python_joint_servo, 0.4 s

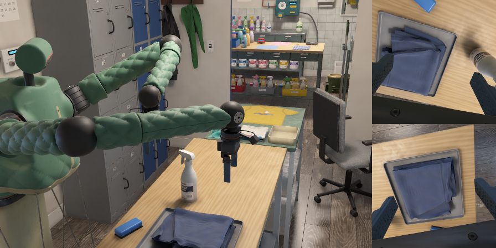R joints 106 22 -104 75 -74 86 47, 931 -57 1230, 0 0 -100, 5 -100 0, 110. L joints 122 38 -111 127 109 -75 85, 574 73 1229, 0 0 -100, -5 100 0, 110. Torso joints 783. Base. Camera 1220 -1253 1861, -33 88 -35, 94 34 -3
right.servo_j([1.856, 0.392, -1.823, 1.301, -1.287, 1.499, 0.822])
right.gripper.move(0.110)
left.servo_j([2.122, 0.667, -1.932, 2.223, 1.904, -1.317, 1.482])
left.gripper.move(0.110)
torso.move(0.783)
base.move(0.000, 0.000, 0.000)

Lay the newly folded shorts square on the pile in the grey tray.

right.servo_j([1.856, 0.392, -1.823, 1.295, -1.287, 1.504, 0.816])
left.servo_j([2.123, 0.666, -1.928, 2.221, 1.911, -1.321, 1.481])
